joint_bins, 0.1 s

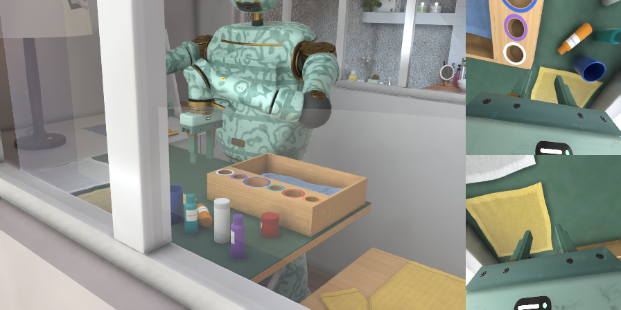R joints 84 14 -75 89 123 -127 27, 478 -29 139, -1 0 -100, -100 -1 1, 47. L joints 76 34 -65 101 126 -134 22, 477 160 137, 0 0 -100, 100 0 0, 47. Torso joints 347. Base. Camera 1324 1026 517, -71 -64 -30, -67 74 1

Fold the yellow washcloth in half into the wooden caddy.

127 129 129 125 127 128 124 108 129 124 128 123 127 128 127 109 128 128 128 128
